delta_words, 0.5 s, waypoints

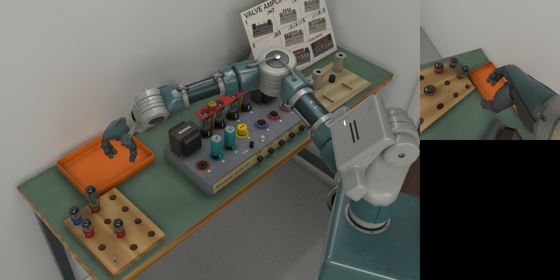R -241 977 930, 2 100 1, -93 1 37, 44, tips 15 18 125, 24 77 125, 6 76 125, -10 40 66, -22 39 59. Base. Camera 1175, 0 70 71, 100 0 0

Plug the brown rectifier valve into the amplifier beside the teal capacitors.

R left 81 down 33 near 39 tipaway 1 cw 31t500500500i500500500m500500500r500500499l500500500 B500500500
